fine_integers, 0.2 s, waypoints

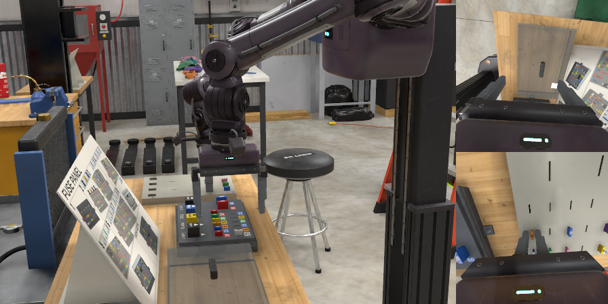R 413 -259 16, 0 0 -100, -12 -99 0, 14. L 475 314 163, 0 0 -100, 99 -12 0, 110. Base. Camera 697 1354 565, -20 -94 -26, -98 22 -3
41349,-25902,1550,31331,-1843,-14,1415,47524,31449,16340,-23449,-20870,-5,11000,0,0,0

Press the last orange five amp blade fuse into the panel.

41457,-25878,1580,31330,-1841,-30,15,47553,31466,16321,-23448,-20871,-1,11000,5,10,3
